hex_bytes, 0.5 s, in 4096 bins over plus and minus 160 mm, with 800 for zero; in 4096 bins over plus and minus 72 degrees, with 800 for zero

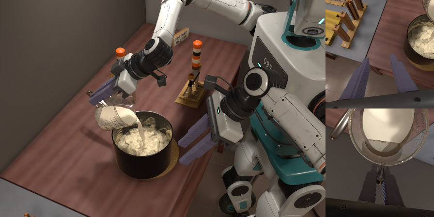R -199 663 729, -74 67 5, -7 0 -100, 12. L 58 638 510, -56 83 -1, -2 0 100, 44. Base. Camera 941, 0 69 72, 100 0 0

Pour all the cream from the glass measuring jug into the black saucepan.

84880C73D80070C7FCFFF800800800800800800A8C800800800
